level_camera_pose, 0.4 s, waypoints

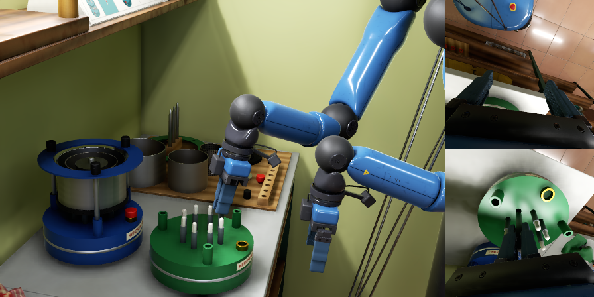R 25 571 1120, -20 98 -6, 28 0 -96, 12. L 225 619 1021, -6 100 0, -8 0 -100, 94. Base. Camera 719, 2 36 93, 100 -5 0
R506643530480598494528500404012 L556655505494600500492500400094 B500500500

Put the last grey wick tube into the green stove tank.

R506643530480598495527500404000
